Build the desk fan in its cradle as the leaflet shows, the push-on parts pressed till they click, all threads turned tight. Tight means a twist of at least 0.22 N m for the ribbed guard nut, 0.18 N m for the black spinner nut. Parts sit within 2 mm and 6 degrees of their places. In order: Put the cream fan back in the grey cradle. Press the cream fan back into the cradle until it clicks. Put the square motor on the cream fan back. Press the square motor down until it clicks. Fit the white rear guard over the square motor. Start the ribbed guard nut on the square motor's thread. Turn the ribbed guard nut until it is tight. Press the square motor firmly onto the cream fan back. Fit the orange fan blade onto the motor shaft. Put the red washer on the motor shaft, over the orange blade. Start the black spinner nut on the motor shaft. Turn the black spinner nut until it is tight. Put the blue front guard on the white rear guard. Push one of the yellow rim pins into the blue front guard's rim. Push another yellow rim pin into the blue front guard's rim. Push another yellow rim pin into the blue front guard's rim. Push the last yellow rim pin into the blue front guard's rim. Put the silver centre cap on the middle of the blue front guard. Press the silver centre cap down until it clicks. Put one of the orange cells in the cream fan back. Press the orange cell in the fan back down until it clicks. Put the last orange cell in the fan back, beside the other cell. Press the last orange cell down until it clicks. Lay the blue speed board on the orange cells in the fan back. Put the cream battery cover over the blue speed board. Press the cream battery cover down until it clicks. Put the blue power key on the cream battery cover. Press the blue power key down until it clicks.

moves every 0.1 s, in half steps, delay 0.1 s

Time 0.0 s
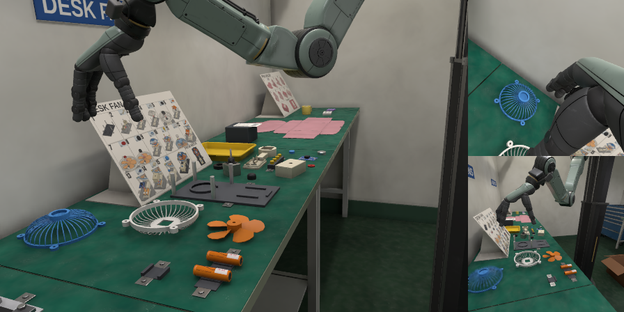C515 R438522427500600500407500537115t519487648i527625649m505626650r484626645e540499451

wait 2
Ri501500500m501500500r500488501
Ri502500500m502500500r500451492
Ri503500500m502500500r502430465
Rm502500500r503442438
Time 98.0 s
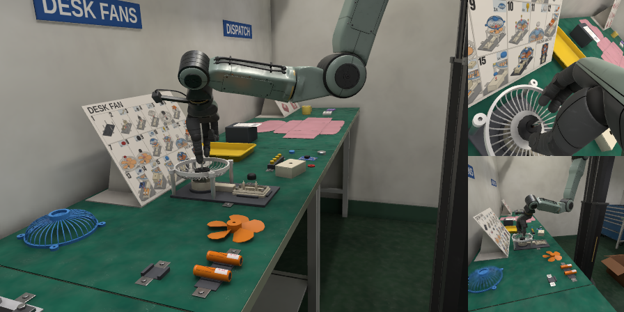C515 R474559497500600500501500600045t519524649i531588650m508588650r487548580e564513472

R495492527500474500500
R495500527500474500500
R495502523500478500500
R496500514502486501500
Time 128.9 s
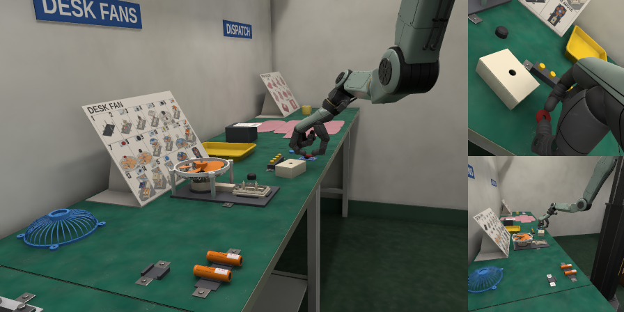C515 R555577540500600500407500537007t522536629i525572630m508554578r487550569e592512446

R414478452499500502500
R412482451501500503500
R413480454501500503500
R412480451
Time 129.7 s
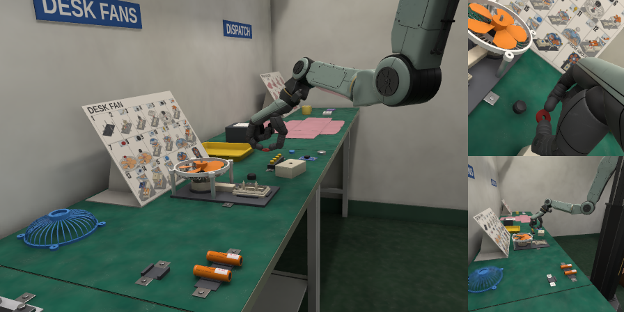C515 R514566518498600501407498538007t522536629i525572630m508554578r487550569e585514434

R414480452
R414480452501500503500
R414480452
R414478452500500504500
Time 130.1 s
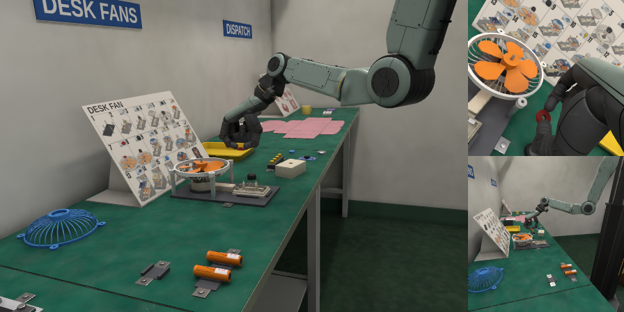C515 R497563508498600501407497538007t522536629i525572630m508554578r487550569e580514433

R414480452
R416486454501500503500
R431500463
R460522478
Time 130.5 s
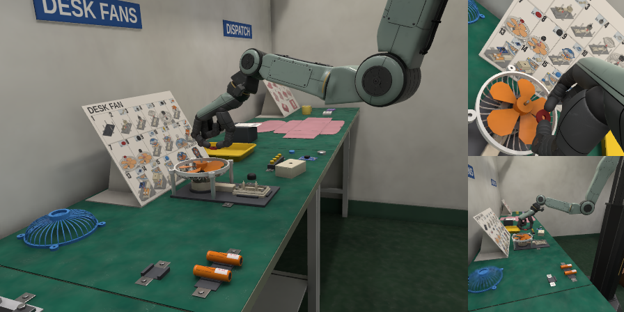C515 R478559498496600502408496538007t522536629i525572630m508554578r487550569e573513433

R483528490
R497516498
hold
hold
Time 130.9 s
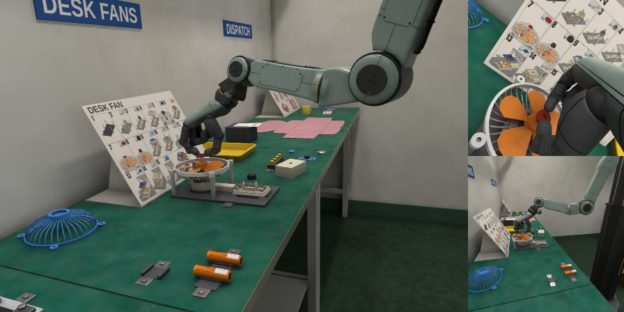C515 R475563496496600502408495538007t522536629i525572630m508554578r487550569e573513433

hold
R498504499502500504500
R497508501504500505500
R498510499503500502500
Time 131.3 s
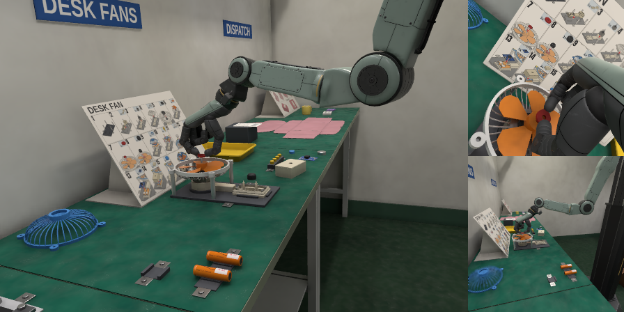C515 R474564496494600503408493538007t522536629i525572630m508554578r487550569e573513432

R500510500
R500508500
hold
hold
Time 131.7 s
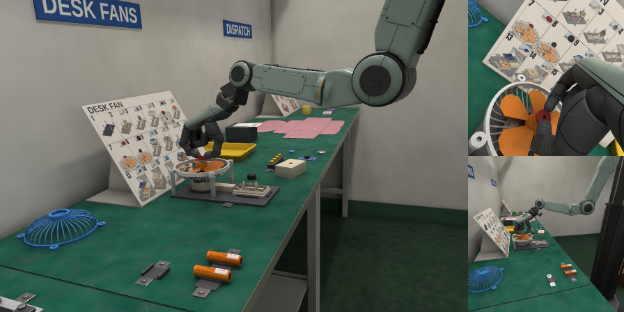C515 R474565496493600504408492538007t522536629i525572630m508554578r487550569e574513432

R500504500498500499500
R497502501495500497500
R498502499
R499502497
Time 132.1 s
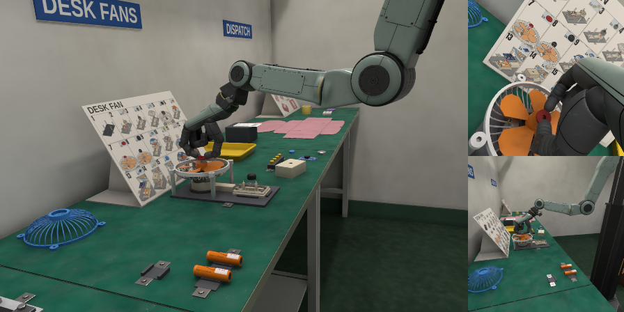C515 R474565496494600502408494538007t522536629i525572630m508554578r487550569e573513433

Rt501504498i500496499
R502502497
hold
R503502499
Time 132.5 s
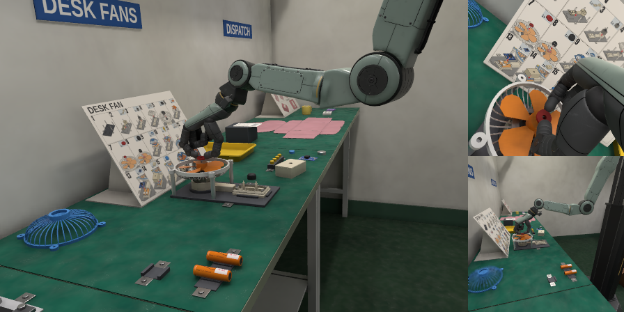C515 R474565496494600502408494538007t522537629i524572631m508554578r487550569e573513433

hold
R502502501
hold
R499502502
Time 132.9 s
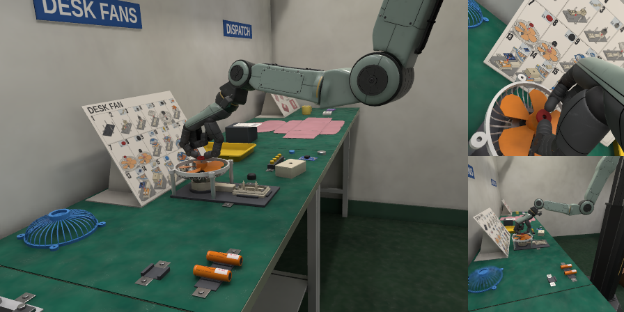C515 R474565496495600502408494538007t522537629i524572631m508554578r487550569e573513433

hold
R498500499
hold
R501500498
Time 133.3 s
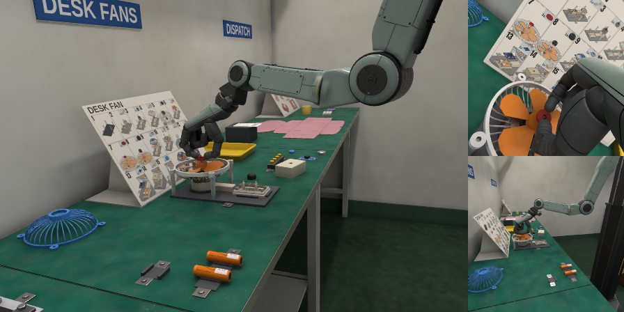C515 R474566496495600502408495538007t522537629i524572631m508554578r487550569e573513433

hold
hold
hold
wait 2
R501506498498500499500
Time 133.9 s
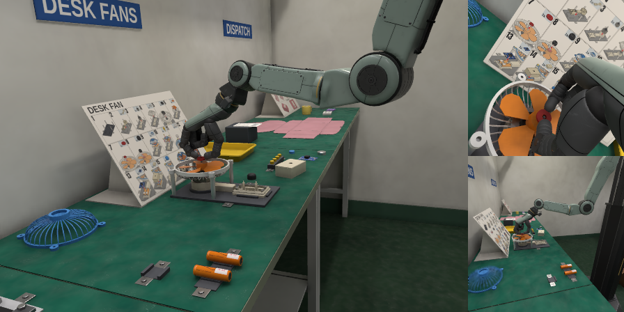C515 R474566496495600502408494538007t522537629i524572631m508554578r487550569e573513433

R501512498496500500500
R501510498
hold
hold
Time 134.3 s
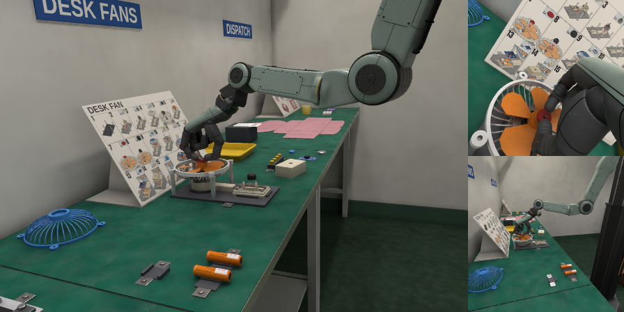C515 R474567496495600500408495538007t522537628i524573631m508554578r487550569e572512433

Rt501502500i501496498
Rt500501500i500499499
Rt500499500i500501500
hold
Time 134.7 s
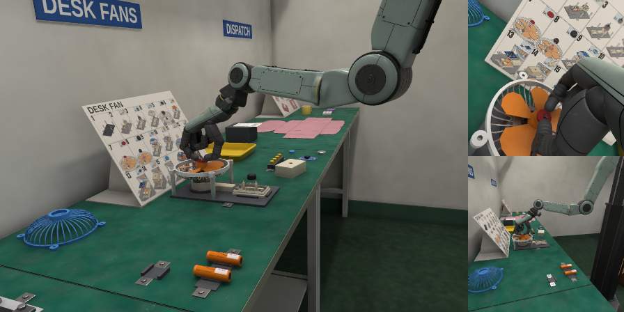C515 R474567496495600500408495538007t522537628i524573631m508554578r487550569e572512433

Rt500498500i500501500
Rt500498500i500501500
Rt500496500i499503500
Rt500493501i499508500m500499504r500499504
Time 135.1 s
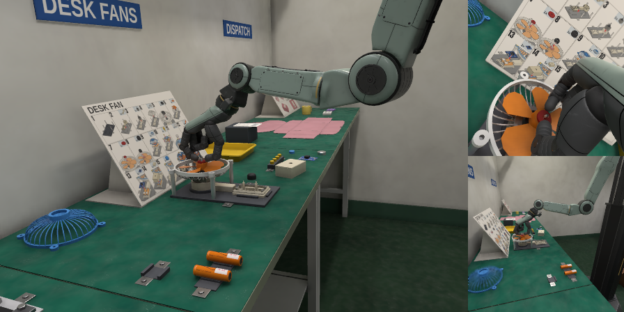C515 R474567496495600500408495538012t522533628i523576631m508554578r487550569e572512433

Rt500495500i499507499m500500507r500499506
Rt500499500m500500507r500498507
Rm500500507r500499506
Rm500499505
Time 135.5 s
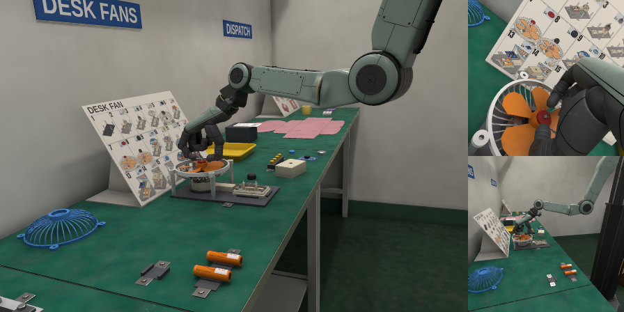C515 R474567496495600500408495538017t522531629i523582630m508553587r487548578e572512433

Rr500500503
hold
R500496500
R500484500
R500470500
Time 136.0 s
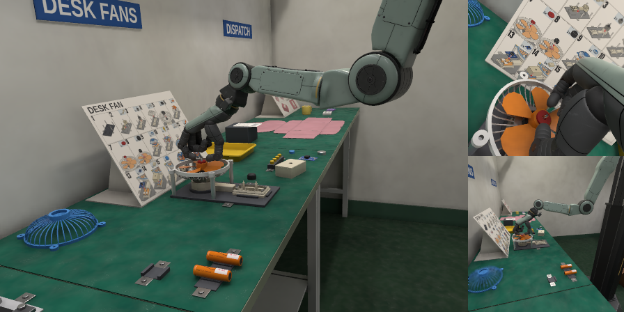C515 R474567496495600500408495538017t522531629i523582630m508552589r487548580e572512433

R500466500
R500472500
R500484500
hold
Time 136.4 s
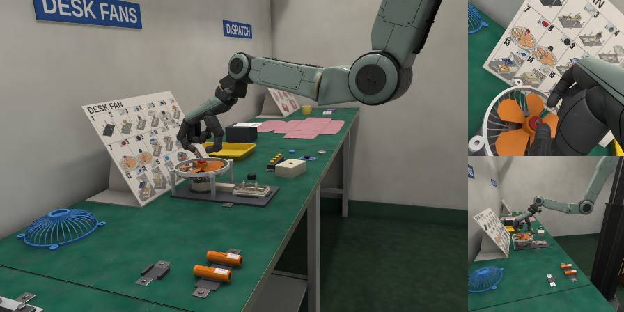C515 R474560496495600500408495538017t522531629i523582630m508552589r487548580e572512434

hold
hold
Rt500499501i500501502m500500501
Rt501493509i500510512m499501514
Rt501477519i502526519m498512537
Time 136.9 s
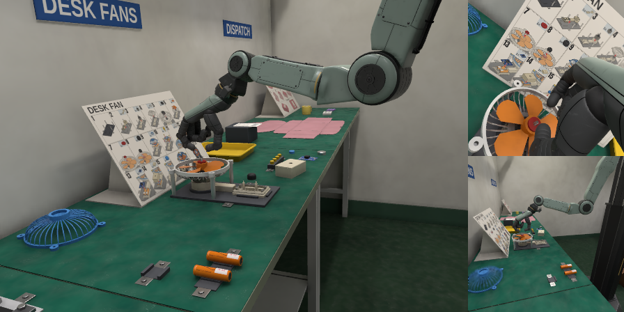C515 R474560496495600500408495538025t523526635i522589640m507552599r487548580e572512434

Rt501465518i503536515m499545554
Rt498467509i506529505m501562544
Rt497481500i507514499m502552519
Rt497491498i505504499m502530502
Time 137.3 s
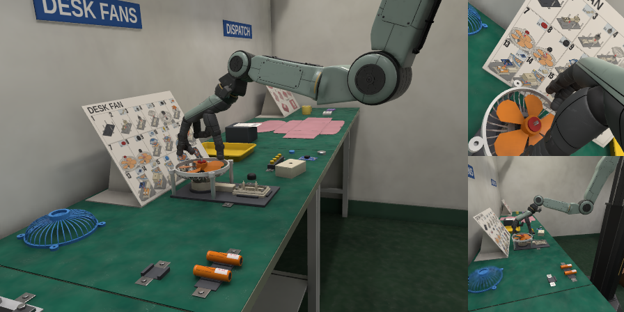C515 R474560496495600500408495538110t521490648i530624650m508615650r487548580e572512434

Rm501515499
hold
Rt499503501m500499500
R507490504t500508501i500496500m500493500
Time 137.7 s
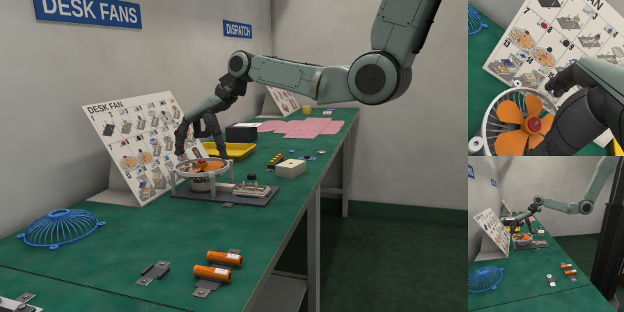C515 R474560496495600500408495538115t520488648i531625649m508625650r487548580e572512434

R519474511t500511501i500493500m500490500
R538478526501498498500t500511500i500491500m500489500
R559498541499498497500t500511500i500491500m500489500
R571514548499500497500t500511500i500490500m500489500
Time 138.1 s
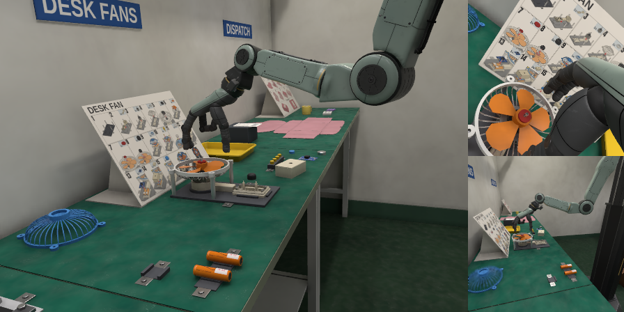C515 R482557502496600500407496537091t520502649i531614650m508611650r487548580e575513434

R575518550500500496500t500511500i500490500m500490500
R573520549t500511500i500490500m500490500
R573518549500500496500t500510500i500490500m500489500
R571522548t500509500i500489500m500489500
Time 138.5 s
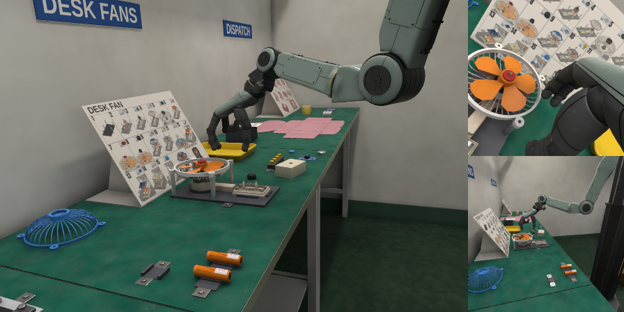C515 R501561514498600500407498537061t520517649i531599650m508595650r487548580e579513436

R566526545500500496500t500509500i500489500m500490500
R549532532t500507500i500490500m500495500
R525538517t500502500i500495500m500497500
R509530505t500498500i500501500m500500501
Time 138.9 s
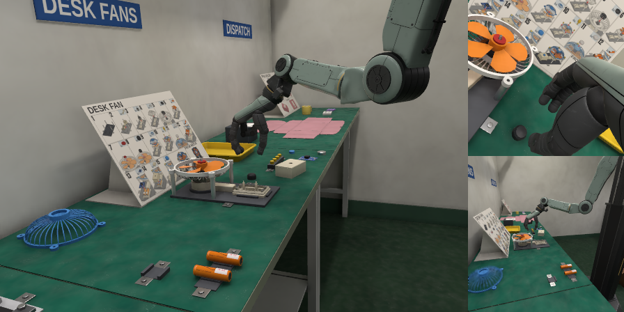C515 R510569520499600500407500537045t520524649i531588650m508588650r487548580e582513438

R502514501t500503499i500499500m500497500r500500499
Rt500501500m500499500r500501500
Rt500502500i500499500m500498499r500500499
R500498500t500506499i500497500m500497499r500500497
Rt500501500i500499500m500499500r500499500
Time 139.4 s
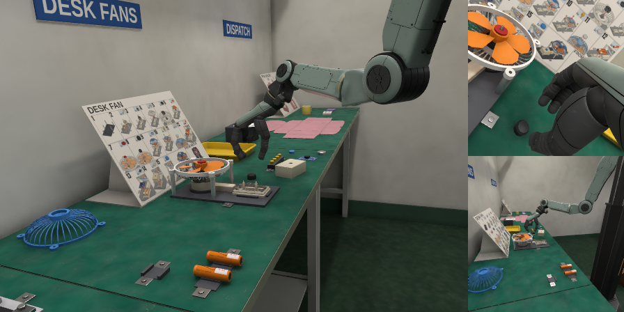C515 R510570520500600500407500537042t520525649i531588650m508586649r487549579e582513438

Rm500502500
Rr500500502
R500498500
hold
